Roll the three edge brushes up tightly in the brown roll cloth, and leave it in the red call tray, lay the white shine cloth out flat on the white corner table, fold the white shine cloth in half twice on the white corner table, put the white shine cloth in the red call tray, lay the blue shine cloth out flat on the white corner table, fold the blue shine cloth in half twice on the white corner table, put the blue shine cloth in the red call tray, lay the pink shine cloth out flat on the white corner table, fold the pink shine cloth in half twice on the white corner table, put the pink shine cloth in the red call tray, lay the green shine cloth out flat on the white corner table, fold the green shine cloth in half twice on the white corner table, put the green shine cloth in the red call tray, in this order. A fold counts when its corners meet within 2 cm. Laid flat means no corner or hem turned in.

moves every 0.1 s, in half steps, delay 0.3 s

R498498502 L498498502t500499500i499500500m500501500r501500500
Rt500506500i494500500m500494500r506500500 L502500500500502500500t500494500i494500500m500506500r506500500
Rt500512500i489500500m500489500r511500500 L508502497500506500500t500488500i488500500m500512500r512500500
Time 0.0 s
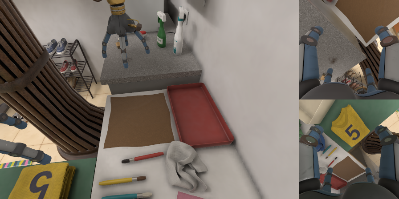C547 R410578272500600500489500599195t500390679i609500679m500609679r391500679e309503297 L468586410500600500511500401196t500610679i610500679m500390679r390500679e408528495

Rt500511500i489500500m500489500r511500500 L515504493500510500500t500489500i488500500m500512500r512500500
Rt500509500i489500500m500489500r511500500 L519506490500512500500t500491500i489500500m500511500r511500500
Rt500506500i489500500m500489500r511500500 L521510490500514498500t500494500i489500500m500511500r511500500
Rt500505500i489500500m500489500r511500500 L525510488498516498500t500495500i489500500m500511500r511500500
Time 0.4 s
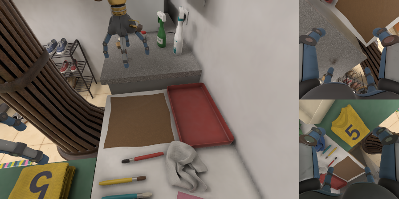C547 R410578272500600500489500599178t500401679i599500679m500599679r401500679e309503297 L470586409500600500507500400178t500599679i598500679m500402679r402500679e411527494

R496498502t500505500i489500500m500489500r511500500 L529508486498518500500t500495500i489500500m500511500r511500500
Rt500507500i489500500m500489500r511500500 L533510485498520500500t500493500i489500500m500511500r511500500
Rt500508500i489500500m500489500r511500500 L533512485498520498500t500492500i489500500m500511500r511500500e541474489
Rt500508500i489500500m500489500r511500500 L535512485500520498500t500491500i489500500m500512500r511500500
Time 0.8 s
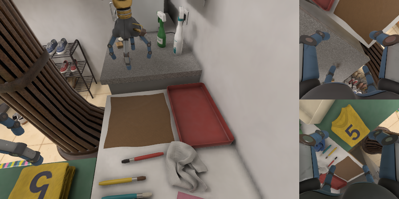C547 R410578272500600500489500599158t500409679i586500679m500586679r414500679e309503297 L476589406500600500495500400157t500591679i585500679m500415679r414500679e418523492

Rt500508500i489500500m500489500r511500500 L537512483500522498500t500491500i488500500m500512500r512500500
Rt500509500i489500500m500489500r511500500 L537512481498522500500t500491500i488500500m500512500r512500500
Rt500509500i488500500m500488500r512500500 L537510483498522500500t500491500i488500500m500512500r512500500
Rt500509500i488500500m500488500r512500500 L537512483498524498500t500491500i488500500m500512500r512500500
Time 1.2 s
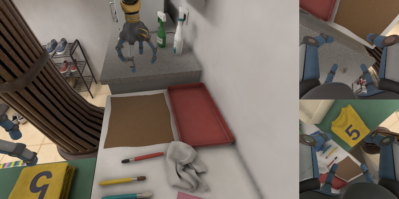C547 R410578272500600500489500599135t500419679i573500679m500573679r427500679e309503297 L485592402500600501478501402133t500580679i572500679m500428679r428500679e427517488

Rt500509500i488500500m500488500r512500500 L537512483498522498500t500490500i488500500m500512500r512500500
Rt500511500i487500500m500487500r513500500 L537510483498520498500t500488500i488500500m500512500r512500500
Rt500512500i487500500m500487500r513500500 L535512483498520498500t500488500i487500500m500513500r513500500
Rt500512500i487500500m500487500r513500500 L533510485498520498500t500488500i487500500m500513500r513500500e528472470
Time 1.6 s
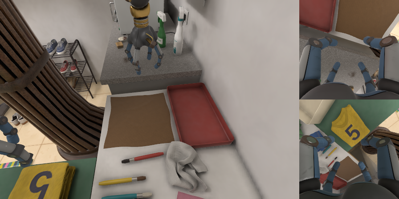C547 R410578272500600500489500599109t500430679i559500679m500559679r441500679e309503297 L494595397499600501462500408107t500569679i558500679m500442679r442500679e434512482

Rt500513500i487500500m500487500r513500500 L529510488500520498500t500487500i487500500m500513500r513500500
Rt500513499i487500499m500487499r513500499 L527508488500518498500t500487500i487500500m500513500r513500500
Rt500513499i488500499m500488499r512500499 L523508488498514498500t500487500i487500500m500513500r513500500
Rt500513500i494500500m500494500r506500500 L519504490498512498500t500487499i494500499m500506499r506500499
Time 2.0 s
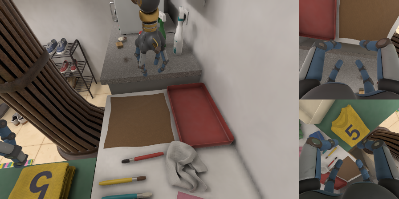C547 R410578272500600500489500599079t500445679i544500679m500544679r456500679e309503297 L502598394500600501448500415076t500553679i543500679m500458679r457500679e440506475

Rt500512500i496500500m500496500r504500500 L513504493500510498500t500487499i495500499m500505499r505500499
Ri499500500m500499500r501500500 L512502497500508500500t500499499i497500499m500503499r503500499
Rt500505497i488500495m500488495r512500495 L506500498t500495497i486500495m500514495r514500495
Rt500502500i499500500m500499500r501500500 L500498500t500498500i499500500m500501500r501500500
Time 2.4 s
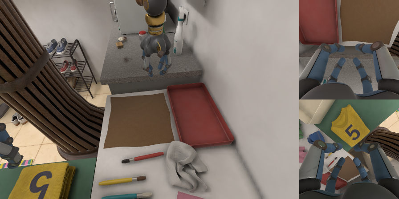C547 R410578272500600500489500599052t500462679i533500679m500533679r467500679e309503297 L506600391500600500439500420049t500536679i532500679m500468679r468500679e442503469

Rt500503499i496500498m500496498r504500498 Lt500498501m500498501
Rt500509497i490500495m500490495r510500495 Lt500499502
Rt500500501i503500502m500503502r497500502 Lt500497501
Rt500500501i500500501m500500501r500500501 Lt500495498i492500497m500508497r508500497
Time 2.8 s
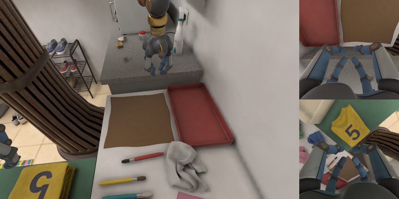C547 R410578272500600500489500599042t500467678i529500677m500529677r471500677e309503297 L508600390500600500438500422041t500533678i527500678m500473678r473500678e443502468

Rt500503499i496500499m500496499r504500499 Lt500488494i481500491m500519491r519500491
R496496502t500499501i505500502m500505502r495500502 L496498504t500498499i498500499m500503499r502500499
Lt500502502i508500503m500492503r492500503
Ri508500503m500508503r492500503
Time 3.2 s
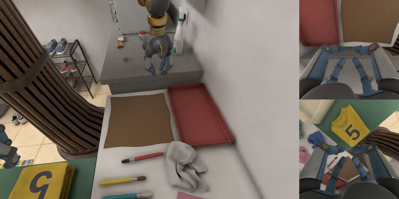C547 R410578272500600500489500599035t500470677i525500677m500525677r475500677e309503297 L507600390500600500438500422030t500527676i522500675m500478676r478500675e443502468

Li507500503r493500503
Lt500501501
hold
R496500502
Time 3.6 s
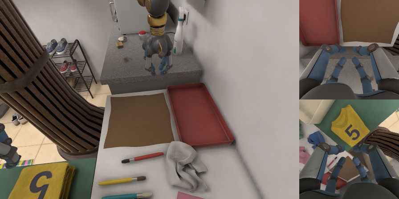C547 R410578273500600500489500599043t500469679i531500679m500531679r469500679e308502297 L507600391500600500438500422039t500529678i529500678m500471678r471500678e442502468

R496500504
R498500504498502498500
R500502504498504498500
R500504504498506498500
R500506506498506496500
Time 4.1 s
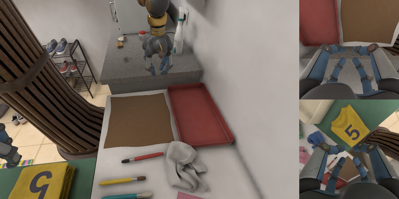C547 R410578273500600500489500599043t500468679i532500679m500532679r468500679e308503298 L507600391500600500438500422040t500530679i529500679m500471678r471500679e442502468

R501508508498508496500
R500508506498510494500
R502508506498510494500
R505508508498510494500
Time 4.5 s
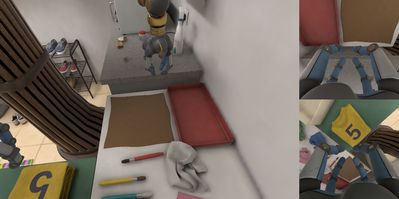C547 R410580273502600498494502600043t500468679i532500679m500532679r468500679e308504301 L507600391500600500438500422040t500530679i529500679m500471678r471500679e442502468

R507510507496512494500e502522528
R507510507495514492500
R509508509495514490500
R511508509495514490500
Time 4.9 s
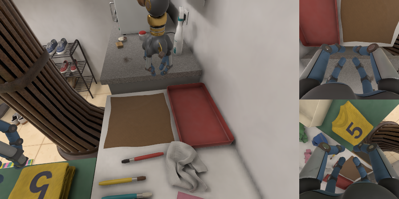C547 R412582274506600496503504600043t500468679i532500679m500532679r468500679e307507306 L507600391500600500438500422040t500530679i529500679m500471678r471500679e442502468

R513508509493516491500
R515508507493518491500e507526538
R517508507493520489500e509528541
R521506506495520486500e509526541
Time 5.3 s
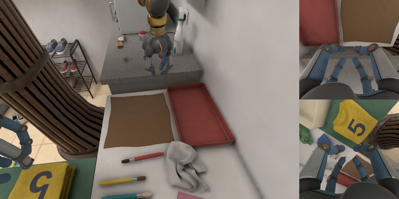C547 R415585276512599491515507599043t500468679i532500679m500532679r468500679e306511313 L507600391500600500438500421040t500530679i529500679m500471678r471500679e442502468

R522502504493520487500e509524541
R524500504493520485500e513526543
R528496502493522485500e514526545
R530492500493522483500e518528545
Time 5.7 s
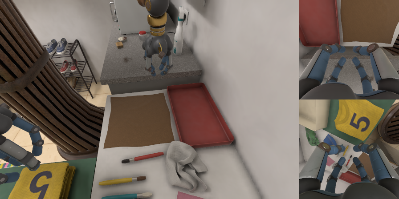C547 R420586276520597484531509595044t500468679i532500679m500532679r468500679e308517322 L507600391500600500438500421040t500530679i529500679m500471678r471500679e443502468

R532488497491522483500e520526547
R536484495490524481500e524526546
R540480493490524479500e526526546
R539476491490524479500e528528546
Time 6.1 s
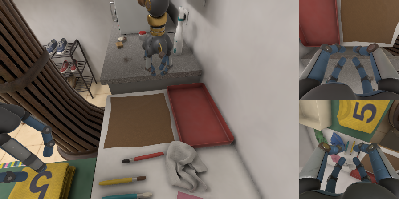C547 R428585275528593475547510588044t500468679i532500679m500532679r468500679e311522333 L507600391500600500438500421040t500530679i529500679m500471678r471500679e442502468

R539468489490524477500e532526546
R541464487490526477500e536526545
R541462485492526477500e540526543
R541462487494524474500e541524541
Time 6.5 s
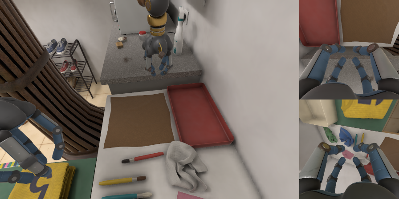C547 R437579273537585463564506577044t500468679i532500679m500532679r468500679e317528343 L507600391500600500438500422040t500530679i529500679m500471678r471500679e442502468

R541464491496524476500e545524539
R540470497500524478500e549524536
R540478503506524477500e553522532
R539488511512524479500e555520530
